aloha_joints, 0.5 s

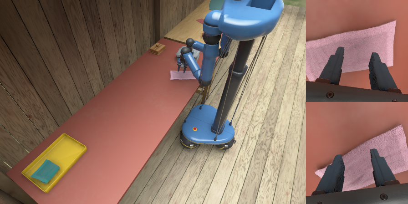R joints -25 -7 120 0 -111 -76, 359 -89 903, 4 1 -100, -98 -18 -4, 46. L joints -32 -9 122 0 -105 -48, 346 49 904, 11 -7 -99, 98 17 9, 45. Torso joints 736. Base. Camera -253 1422 2055, 39 -57 -73, -84 -54 -3
[-0.560, -0.160, 2.128, 0.001, -1.841, -0.838, 0.48, -0.430, -0.127, 2.099, -0.009, -1.933, -1.324, 0.49, 0.736, 0.000, 0.000, 0.000]

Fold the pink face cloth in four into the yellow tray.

[-0.631, -0.215, 2.180, -0.003, -1.813, -0.450, 0.55, -0.477, -0.064, 2.040, 0.056, -1.926, -1.566, 0.51, 0.736, 0.000, 0.000, 0.000]
